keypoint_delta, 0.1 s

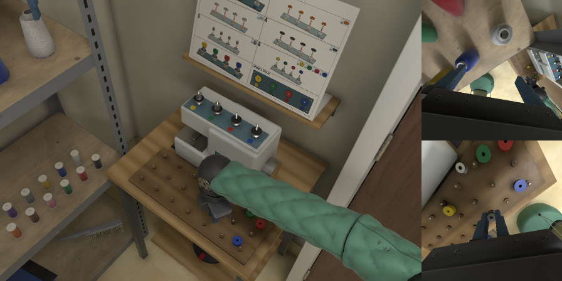R 27 947 499, 0 100 0, 38 0 -92, 16. L -413 455 696, 0 100 0, 100 0 7, 110. Camera 1715, 2 78 63, 100 -2 0

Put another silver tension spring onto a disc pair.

R498447512499499493498499507 L499500499501499501501499501
